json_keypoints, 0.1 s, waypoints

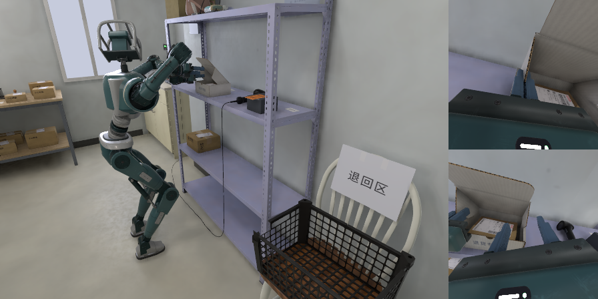R 452 -113 1186, 99 -5 -13, 1 -90 43, 56. L 551 59 1128, 100 0 -2, 1 -100 4, 2. Base. Camera -317 -1678 1406, 47 79 -40, 85 -52 -3
{"right": {"points": [333.6, -107.1, 1201.3, 452.1, -78.9, 1169.7, 452.8, -147.2, 1202.7]}, "left": {"points": [430.9, 58.6, 1131.5, 550.9, 48.0, 1129.0, 550.8, 70.2, 1128.0]}, "base": [0.0, 0.0, 0.000]}

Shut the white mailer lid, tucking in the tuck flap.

{"right": {"points": [324.8, -104.4, 1242.6, 436.8, -76.1, 1193.0, 447.3, -132.4, 1241.4]}, "left": {"points": [430.4, 58.2, 1132.5, 550.4, 48.5, 1130.0, 550.3, 68.8, 1129.0]}, "base": [0.0, -0.3, 0.000]}
